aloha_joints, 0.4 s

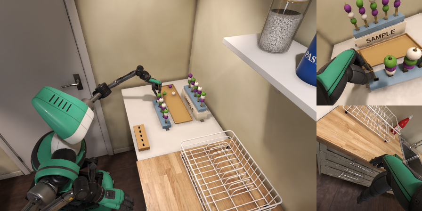R joints 79 118 -25 130 110 -74 26, 400 -356 93, 0 0 -100, 100 0 0, 96, tips 15 -12 123, 21 106 124, 4 106 125, -13 107 122, -28 104 102. L joints 95 67 -43 83 77 -81 33, 641 412 68, 10 -32 -94, -96 -28 0, 0, tips 15 -39 124, 16 -53 126, 7 -45 64, -10 -42 57, -22 -42 52. Torso joints 101. Base. Camera 541 -723 988, 7 74 -67, 100 -9 0
[1.654, 1.169, -0.745, 1.457, 1.337, -1.419, 0.583, 0.00, 0.015, -0.039, 0.124, 0.016, -0.053, 0.126, 0.007, -0.045, 0.064, -0.010, -0.042, 0.057, -0.022, -0.042, 0.052, 1.372, 2.060, -0.434, 2.274, 1.923, -1.288, 0.455, 1.00, 0.015, -0.012, 0.123, 0.021, 0.106, 0.124, 0.004, 0.106, 0.125, -0.013, 0.107, 0.122, -0.028, 0.104, 0.102, 0.101, 0.000, 0.000, 0.000]

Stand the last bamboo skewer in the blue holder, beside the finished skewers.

[1.608, 1.212, -0.732, 1.508, 1.363, -1.364, 0.585, 0.00, 0.016, -0.047, 0.121, 0.017, -0.045, 0.123, 0.007, -0.045, 0.064, -0.010, -0.041, 0.057, -0.021, -0.041, 0.053, 1.373, 2.060, -0.434, 2.274, 1.923, -1.288, 0.455, 1.00, 0.015, -0.012, 0.123, 0.021, 0.106, 0.124, 0.004, 0.106, 0.125, -0.013, 0.107, 0.122, -0.028, 0.104, 0.102, 0.101, 0.000, 0.000, 0.000]
